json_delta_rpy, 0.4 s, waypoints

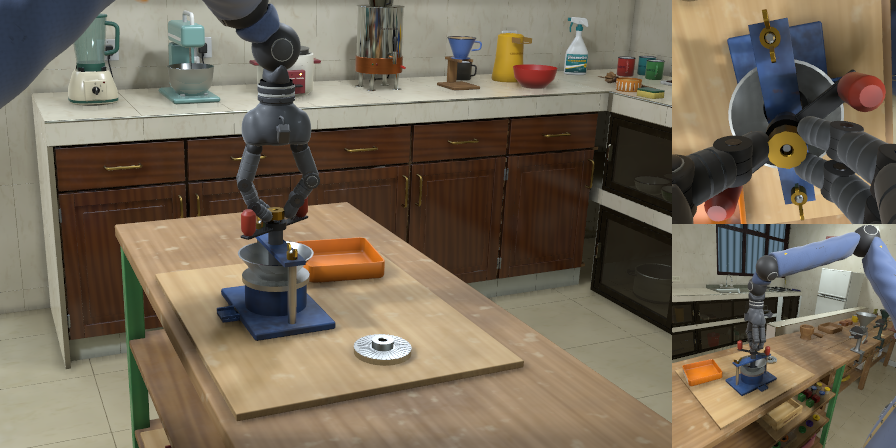R 718 -45 200, 1 1 -100, -96 28 0, 18, tips 0 -21 176, 15 19 178, -15 19 178. Base. Camera 207 -1338 616, 41 86 -30, 90 -43 2

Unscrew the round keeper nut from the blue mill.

{"arm": {"position": {"x": 0.1, "y": 2.4, "z": 1.8}, "rotation": {"roll": -0.1, "pitch": -0.2, "yaw": 45.5}, "grip": 0.02, "thumb": {"thumb_x": 0.0, "thumb_y": 16.0, "thumb_z": -6.4}, "index": {"index_x": 0.0, "index_y": -11.3, "index_z": -4.2}, "middle": {"middle_x": 0.0, "middle_y": -12.5, "middle_z": -5.3}}}
